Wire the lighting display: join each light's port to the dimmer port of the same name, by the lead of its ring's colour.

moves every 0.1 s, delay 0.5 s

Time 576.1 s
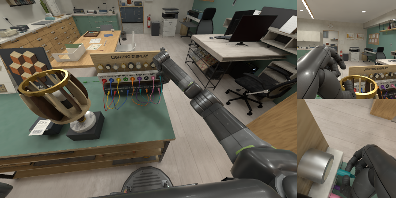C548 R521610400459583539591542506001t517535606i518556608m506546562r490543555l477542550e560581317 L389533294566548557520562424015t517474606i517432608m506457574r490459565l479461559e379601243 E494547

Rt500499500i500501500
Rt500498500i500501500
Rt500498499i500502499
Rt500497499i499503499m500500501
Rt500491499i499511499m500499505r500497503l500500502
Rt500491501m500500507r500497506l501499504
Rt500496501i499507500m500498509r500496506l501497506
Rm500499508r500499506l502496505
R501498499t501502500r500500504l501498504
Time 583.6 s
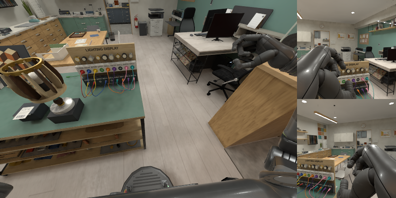C547 R572539337418548531493438578015t517526607i517568608m506544574r490540566l478539560e615600268 L388533294566549557520562424015t517474606i517432608m506457574r490459565l479461559e376601245 E494547

B503472526
B505468531
B506464536
B508460540
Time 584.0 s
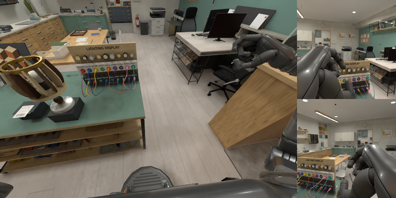C548 R572539336418549531493438578015t517526607i517568608m506544574r490540566l478539560e619600265 L389534294567548557521561424015t517474606i517432608m506457574r490459565l479461559e380601243 E494547

B509455544
B510451549
B510448552
B510444555
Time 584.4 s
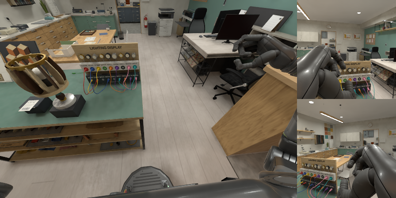C548 R572539336418548531493438578015t517526607i517568608m506544574r490540566l478539560e617600266 L389533294566548557520562424015t517474606i517432608m506457574r490459565l479461559e378601244 E494547

B511441558
B512438562
B514435565
B514433567
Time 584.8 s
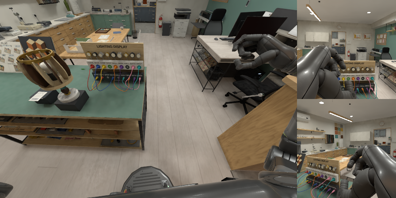C548 R572539336418548531493438578015t517526607i517568608m506544574r490540566l478539560e617600266 L389533294566548557520562424015t517474606i517432608m506457574r490459565l479461559e379601244 E494547

B514432568
B514432568
B515430570
B515430569
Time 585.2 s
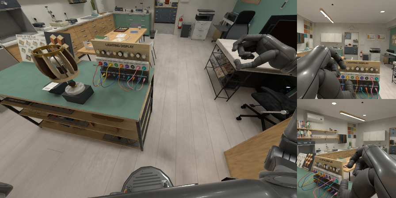C548 R572539337418548531493438578015t517526607i517568608m506544574r490540566l478539560e617600266 L389533294566548557521562424015t517474606i517432608m506457574r490459565l479461559e379601245 E494547

B515430570
B515431569
B514431569
B514432567
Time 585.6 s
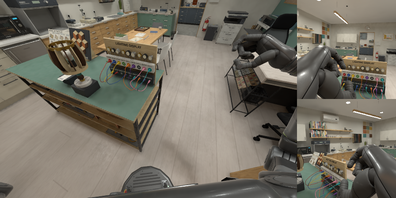C548 R572539337418548531493438578015t517526607i517568608m506544574r490540566l478539560e617600266 L389533294566548557520562424015t517474606i517432608m506457574r490459565l479461559e378601244 E494547

B513434566
B513438562
B512439561
B512442558
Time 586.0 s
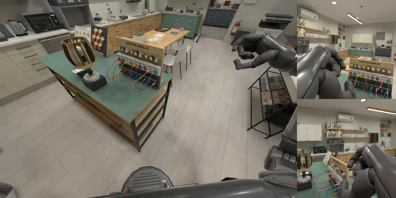C548 R572539337418548531493438578015t517526607i517568608m506544574r490540566l478539560e616600266 L389533294566548557520562424015t517474606i517432608m506457574r490459565l479461559e378601244 E494547

B511445555
B510449551
B509453547
B507458542
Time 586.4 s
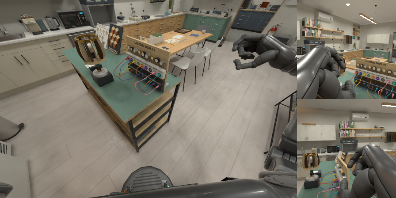C548 R572539336418548531493438578015t517526607i517568608m506544574r490540566l478539560e616600266 L389533294566548557520562424015t517474606i517432608m506457574r490459565l479461559e378601244 E494547

B507461538
B506467532
B505471528
B503476524
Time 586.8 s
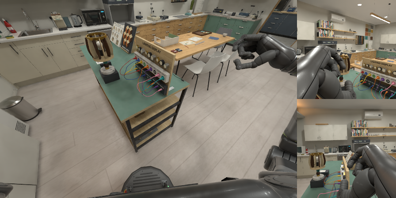C548 R572539336418548531493438578015t517526607i517568608m506544574r490540566l478539560e616600266 L389533294566549557520562424015t517474606i517432608m506457574r490459565l479461559e377601244 E494547

B503482518
B502487513
B501493507
B501497502
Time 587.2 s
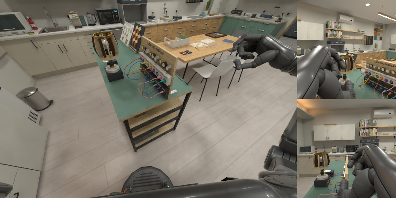C548 R572539336418548531493438578015t517526607i517568608m506544574r490540566l478539560e616600266 L389533294566549557520562424015t517474606i517432608m506457574r490459565l479461559e378601244 E494547

B502496499
B505490497
B509484495
B512478493
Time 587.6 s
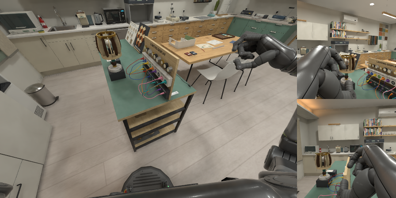C548 R572539336418548531493438578015t517526607i517568608m506544574r490540566l478539560e616600265 L389533294566549557520562424015t517474606i517432608m506457574r490459565l479461559e377601243 E494547

B515472491
B517467489
B520463488
B522457486
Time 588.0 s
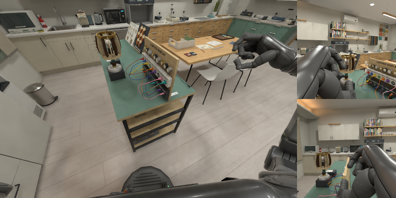C547 R572538336418549531493438578015t517526607i517568608m506544574r490540566l478539560e618600267 L389534294567548557521562424015t517474606i517432608m506457574r490459565l479461559e380601245 E494547

B525452485
B527449483
B529445482
B530442481
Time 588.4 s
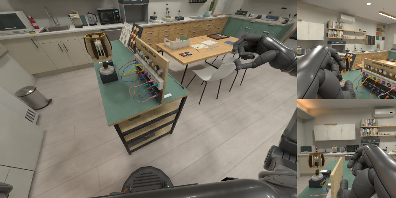C548 R572539336418548531493438578015t517526607i517568608m506544574r490540566l478539560e617600266 L389533294566548557520562424015t517474606i517432608m506457574r490459565l479461559e378601244 E494547

B532439480
B532438480
B533436479
B534434479
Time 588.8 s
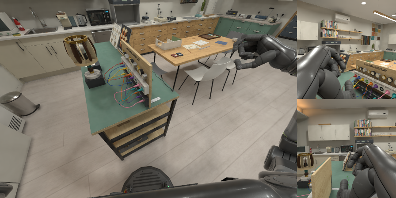C548 R572539336418548531493438578015t517526607i517568608m506544574r490540566l478539560e617600266 L389533294566548557520562424015t517474606i517432608m506457574r490459565l479461559e378601244 E494547

B535433478
B535433478
B534434478
B534434479
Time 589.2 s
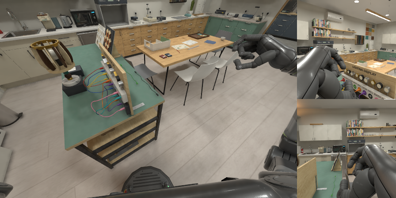C548 R572539336418548531493438578015t517526607i517568608m506544574r490540566l478539560e617600265 L389533294566548557520562424015t517474606i517432608m506457574r490459565l479461559e378601244 E494547

B533435479
B532438480
B531441481
B530444482
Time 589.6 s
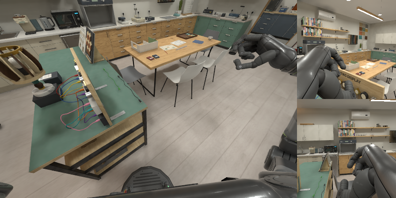C548 R572539336418548531493438578015t517526607i517568608m506544574r490540566l478539560e617600265 L389533294566549557520562424015t517474606i517432608m506457574r490459565l479461559e378601243 E494547

B528448483
B526451484
B524455485
B520460487
